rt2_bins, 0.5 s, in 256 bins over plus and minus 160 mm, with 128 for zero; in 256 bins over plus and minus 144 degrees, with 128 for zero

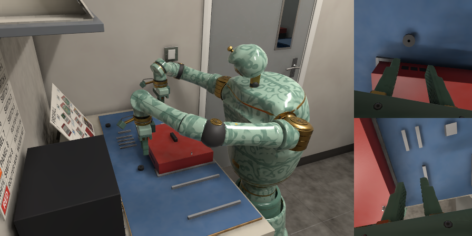R 428 -309 128, 0 0 -100, 0 -100 0, 24. L 589 -22 104, -1 0 -100, -9 -100 0, 41. Base. Camera 787 850 703, -32 -83 -46, -93 36 1

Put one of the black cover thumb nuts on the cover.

0 128 128 128 128 128 128 199 143 136 107 128 128 138 161 128 128 128
